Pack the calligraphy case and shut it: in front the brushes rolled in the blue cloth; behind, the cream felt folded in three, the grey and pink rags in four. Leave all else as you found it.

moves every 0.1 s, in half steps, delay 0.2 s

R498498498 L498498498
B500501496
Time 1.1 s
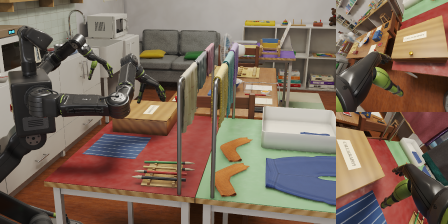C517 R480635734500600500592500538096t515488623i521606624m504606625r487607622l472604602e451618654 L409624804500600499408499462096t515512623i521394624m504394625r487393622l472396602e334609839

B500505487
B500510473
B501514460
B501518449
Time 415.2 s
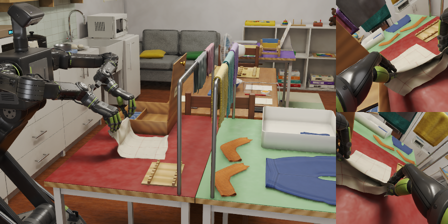C517 R442653685521597511596482478000t514537625i521552626m505553626r487548622l473549609e377591617 L451653725514597481404518522000t515461625i522447626m503448625r487453622l473451609e420605816

hold
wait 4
R500498500
hold
R498498500
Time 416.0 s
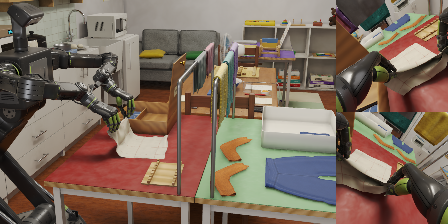C517 R442653685520597511596483478000t514537625i521552626m505553626r487548622l473549609e377591617 L451653725513597481404517522000t515461625i522447626m503448625r487453622l473451609e420605816

hold
hold
hold
hold
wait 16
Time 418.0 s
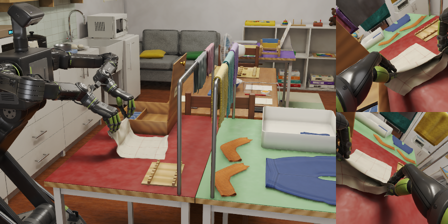C517 R442653685520597511596483478000t514537625i521552626m505553626r487548622l473549609e377591617 L451653725513597481404517522000t515461625i522447626m503448625r487453622l473451609e420605816

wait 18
R491504503 L492506501
R481512503502500500500 L485514504500500502500
R473522506502500502500 L479522507
R466528507 L475526506500500502500
R462530510501498504500 L470532507501500504500
R460530510 L468534507501500504500e495514503
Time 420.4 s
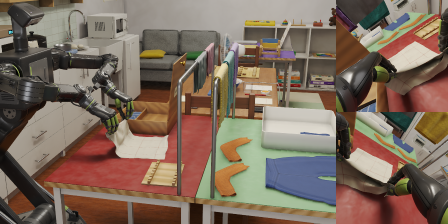C517 R438657685519597512596484478000t514537625i521552626m505553626r487548622l473549609e377594616 L448657726512597481404516522000t515461625i522447626m503448625r487453622l473451609e419608817

R460532508501500504500 L468534507501500504500e495512503
R462530508501500504500 L468530507
R462528508501500504500 L468532507501500504500
R462528508501500504500 L470530507501500504500
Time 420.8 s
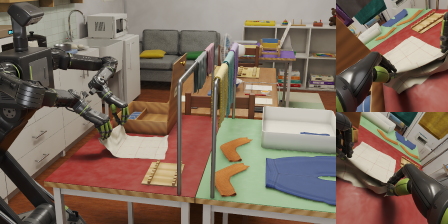C517 R430664687516598513597487478000t514537625i521552626m505553626r487548622l473549609e376599616 L441665727509598482403513522000t515461625i522447626m503448625r487453622l473451609e418611817

R462526510501500504500 L470530507501500504500
R464524508501500504500 L472526508501500504500
R468522507501500504500 L475522506
R475516506499500504500 L479518505499500504500
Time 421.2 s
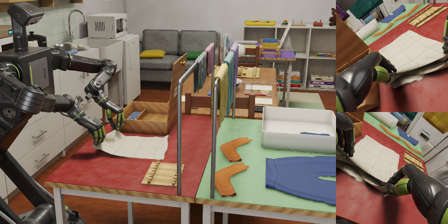C517 R422670689513598514597490478000t514537625i521552626m505553626r487548622l473549609e376603616 L435671729506598483403510522000t515461625i522447626m503448625r487453622l473451609e417615818

R481512505 L484514501
R487506504i499490496m500495498 L489508502i498513495l500499500
R491502503t501509496i499498498m499502499r499507501l498507502 Lt501490495i499504498m501497499r499492501l498493501
Rt501491499i500516501m499514500r499517501l497518502 L498500502502500500500t500510499i500484501m500483500r499478502l497479502
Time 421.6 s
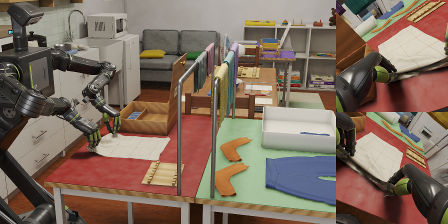C517 R417674690511598514597492478000t514537625i521553626m505553626r487548622l473549609e376606617 L431675729504598482403508522000t515461625i522447626m503448625r487453622l473451609e416618818

R498498500t501478500i500523500m500525500r498529500l500530500 Lt500523500i500477500m500478501r499473501l499473501
Rt500475500i500520499r501521500 L498498500t500526500m500483500r500477499
Rt500484500i500514499m500513500r502511499 Lt500517500i500486499m500487500r502489498
Rr502506499l501505499 Lr502494498l502493498
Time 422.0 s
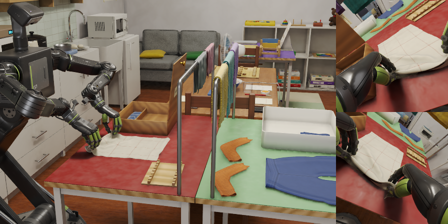C517 R416674690511598514597492478031t515525625i521570627m504571626r485570623l471573611e376606617 L430676730503599483403507522030t515474625i521430627m504430626r486430623l470428611e416618818

Li500497499r501497499
Ll501496499
hold
Rr500501500 L498496500
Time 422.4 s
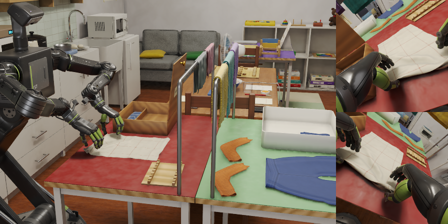C517 R416674690511598514597492478050t515514624i521579626m504579626r488579622l472582609e376606616 L430676729503599483403507522050t515486624i521421625m504421626r488420621l473418609e416618818

R496490501 L496490501
R494480501 L494482501e506486503
R494470501e502478498 L494474501
R496464501 L496466501
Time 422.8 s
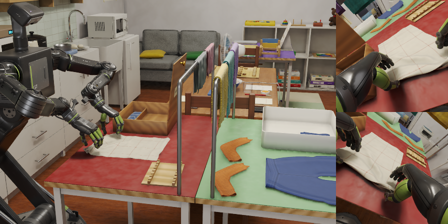C517 R416673690511598514597493478050t515514624i521579626m504579626r488580622l472582609e376605616 L430674730503599483403507522050t515486624i521421625m504421626r488420621l473418609e416617818

R498466502 L498466502
R504468499500500502500 L502466500
R511468498 L506468501
R516470499 L512470500
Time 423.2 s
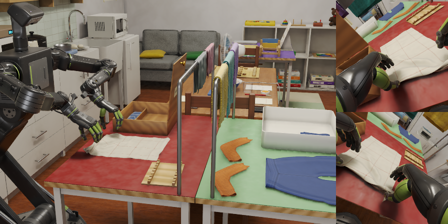C517 R416666690510599514597493478050t515514624i521579626m504579626r488580622l472582609e376600616 L430667730504599483403507522050t515486624i521421625m504421626r488420621l473418609e417613818

R522472500 L518470501
R529472499 L522470502502500502500
R535474496500500502500 L528470501
R541476495 L535474499e504474503
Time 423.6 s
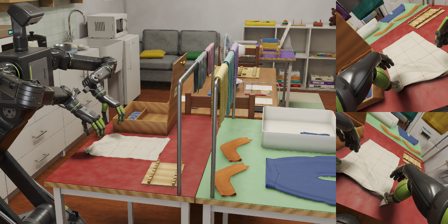C517 R421660690510599514597493478050t515514624i521579626m504579626r488580622l472582609e376595616 L434661730503599484403506522050t515486624i521421625m504421626r488420621l473418609e418609819

R549478496498500500500 L540476500
R551484496498500500500 L542478501502500500500
R549488496 L540482500
R545490495500500500500 L536486500
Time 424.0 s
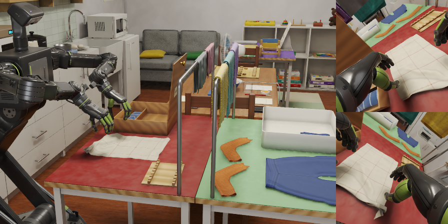C517 R432656689509599513597494478050t515514624i521579626m504579626r488580622l472582609e378592617 L443656730502599485403506522050t515486624i521421625m504421626r488420621l473418609e419605820

R535492496 L526490500
R523496496 L518492499
R511498498 L508494499
hold
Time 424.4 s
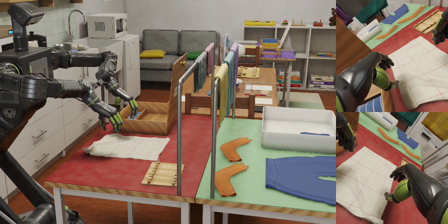C517 R440654688508599513598495479050t515514624i521579626m504579626r488580622l472582609e380591619 L449655730502599485403505522050t515486624i521421625m504421626r488420621l473418609e419603819

hold
hold
hold
R509504497t500501500i500499500m500499500r500498500l500499500 L507506497t500498500i500501500m500501500r500501500l500502500
R519512493t500506500i500497500m500498500 L517516495
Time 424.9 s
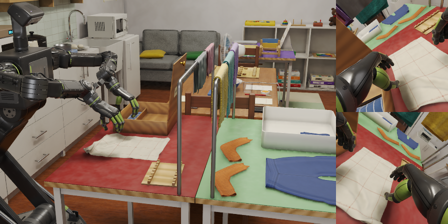C517 R441655688509599513597494478050t515514624i521579626m504579626r488580622l472582609e380591619 L450654730502599485403506522050t515486624i521421625m504421626r488420621l473418609e419603819

R528520490t500501500i500499500m500499500r500499500 L526524492t500499500
R534526489 L532530491
R536532490500500502500e514512512 L532536491500500500500
R534538491e518512515 L530540493502500502500
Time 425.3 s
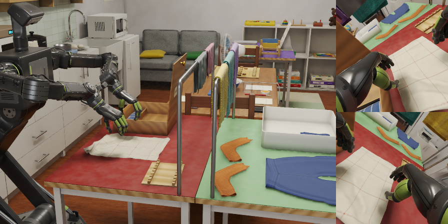C517 R447659686508599513597495478046t515516624i521578626m504578626r488578622l472581609e381593620 L455659728502599485403506522048t515484624i521422625m504422625r488421621l473420609e420606817

R528540492 L523542494e505516485
R519540493 L517544495e502518486
R511540496 L511542496e500520490
R504544499 L502546498e500520490
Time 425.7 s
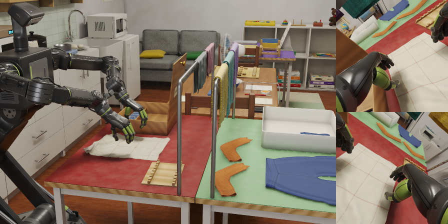C517 R453668685507599513598496478047t515516624i521578626m504578626r488579622l472581609e384597623 L461669727501599486403504522048t515484624i521422625m504422625r488421621l473420609e421610814

R500540500500502500500 L500542500e497524493
R498534500 L500536500e497520493
R498528500 L498526500
R498518500 L498516500
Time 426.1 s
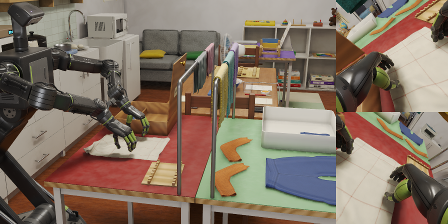C517 R454678684507599513597496478048t515516624i521578626m504578626r488579622l472581609e385602625 L462679726501599486403504522048t515484624i521422625m504422625r488421621l473420609e420614812

L498508502
hold
hold
hold
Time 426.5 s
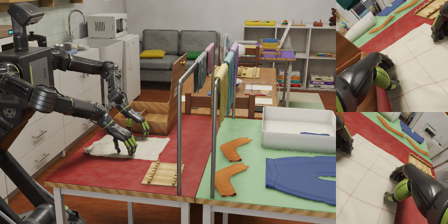C517 R454680684507599513597496478048t515516624i521578626m504578626r488579622l472581609e385604625 L462681727501599486403504522048t515484624i521422625m504422625r488421621l473420609e420615812

R498498500 L498498500
R498502500 L498500500
R498504502 L498504500
R498504502 L498504500
R500504502 L498504498
R500504502
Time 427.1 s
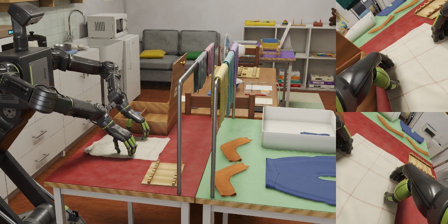C517 R454680684507599513597496478048t515516624i521578626m504578626r488579622l472581609e385604625 L462682726501599486403504522048t515484624i521422625m504422625r488421621l473420609e420616811

R498506502 L498506500
hold
Rt500501501 L498504500
hold
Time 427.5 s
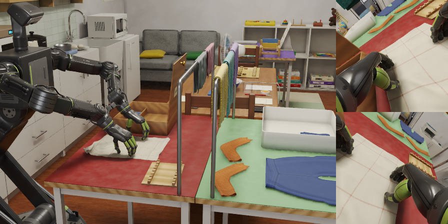C517 R454681684507599513597496478048t515515624i521578626m504578626r488579622l472581609e385605626 L462682726501599486403504522048t514484624i521422625m504422625r488421621l473420609e420616811

hold
Rt501501500
Lt501500500
Rt501506500i500494500m500494500r500495500l500496500 Lt501495500i500505500m500505500r500505500l500505500
hold
R498506500i500494500m500494500r500495500l500496500 Li500505500m500505500r500505500l500505500
Rt500506500i500494500m500494500r500495500l500495500 Lt500496500i500505500m500506500r500505500l500505500
R498504500i500494500m500494500r500495500 Lt500496500i500505500m500505500r500505500l500505500
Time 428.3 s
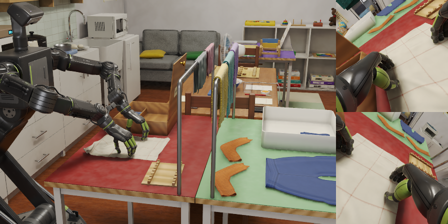C517 R454680685507599513597496478040t515518625i521573626m504573626r488574622l472577609e385604626 L462682726501599486403504522041t515482624i521426625m504426625r488425621l472424609e420616811

Rt500506500i500493500m500494500r500495500l500495500 Lt500496500i500505500m500506500r500505500l500505500
Rt500506500i500493500m500494500r500495500l500495500 Lt500496500i500505500m500506500r500504500l500505500
R498506500t500506500i500493500m500494500r500495500l500495500 Lt500495500i500505500m500506500r500504500l500505500
Rt500507500i500493500m500494500r500495500l500495500 Lt500495500i500505500m500506500r500504500l500505500
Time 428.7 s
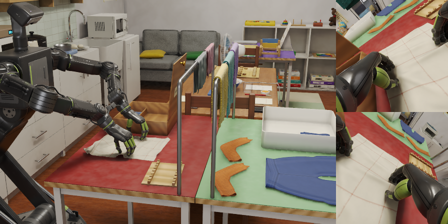C517 R454680685507599513597496478029t515522625i521565626m504566626r488568622l472572609e385604626 L462682726501599486403504522032t515480624i521432625m504433626r488431621l472430609e420616811

Rt500507499i500493499m500494499r500495500l500495500 Lt500495500i500505500m500506500r500504500l500505500
R498504500t500507499i500493499m500494499r500495500l500495500 Lt500495500i500505500m500506500r500504500l500505500
Rt500507500i500494500m500495500r500495500l500495500 Lt500495500i500505500m500506500r500504500l500505500
R498504500i500495500m500496500r500495500l500495500 Lt500494500i500505500m500506500r500504500l500505500
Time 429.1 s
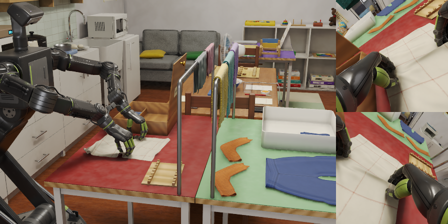C517 R454681685507599513597496478014t516529625i521556625m504558625r488562622l472565609e385605626 L462682726501599485403504522021t515475624i521438625m504440626r488436621l472437609e420616811

Rt499505500i500494500m500496501r500495500l500494500 L498506502t500494500i500505500m500506500r500504500l500505500
R496506499t499508499i500493498m500495500r500495500l500494500 Lt500494500i500506500m500506500r500505500l500505500
Rt499508499m500495500r500495500l500494500 L498504502t500494500i500506500m500506500r500505500l500505500
Rt499504499m500495500r500495500l500494500 Lt500494500i500506499r500505500l501506500
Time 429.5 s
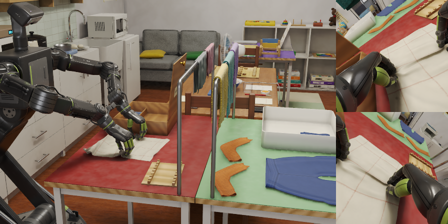C517 R454680685507599513597496478005t516533625i522552626m504553625r488556622l472558609e385605626 L462682726501599485403504522008t515469625i521444626m504448626r488441621l472443609e420616811

R496506499t500507498i499497499m500499500r500493500l500493500 Lt499494500i500506499m500503500r500505500l501506500
Rt500512496i499495498m500499499 L498506502t499493500r500505500
Rt501516495i499494497m501499498 Lt500494498i499503499r500506500
Ri499493497 Lt500488497i499506498m501503499
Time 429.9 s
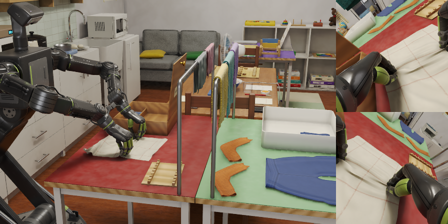C517 R454680685507599513597496478000t515534625i521548625m504549625r487549622l472551610e385605626 L462682726501599485403505522000t515466625i522449626m504452626r488448622l472450609e420616811

Rm500498499 L498506502t501484495i499509497m501504498
hold
hold
hold
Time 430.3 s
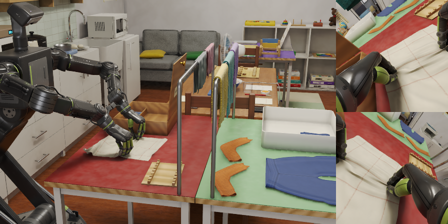C517 R454681685507599513597496478000t515535625i522549625m504549624r488547622l472549609e385605626 L462682726501599485403505522000t516465626i522450626m504452626r488453622l473451609e420616811

hold
R498498500t501516495i498491496 L498498502t501483494
R498490500t501519494i498489496m501497499 L498490502t501479493i498511496m500505497
R498478500t501520494 L500478502m500506497
R496466499498500498500t502519493 L498466502
R494462499499500496500 L496462501499500496500
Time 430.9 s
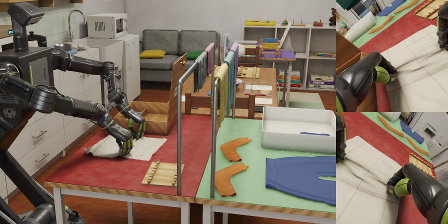C517 R454679685507599513597496478000t515536625i521550625m504549625r488546622l472549609e385603625 L462680726501599486403504522000t515465625i521452625m503451626r488453622l473451609e420615812

R494462501499500496500 L496462501
R496466501499500496500 L496464501499500496500
R496470501499498496500 L496470501
R494478499 L494478501500500498500
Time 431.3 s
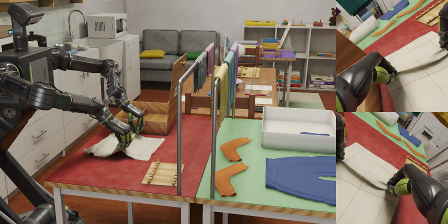C517 R453671685510599512597492478000t515536625i521550625m505549625r488546622l472549609e384600624 L461671726504599485403507522000t515465625i521452625m503452626r488453622l473451609e420612813

R496484499 L496484501500500498500
R498490500
hold
hold
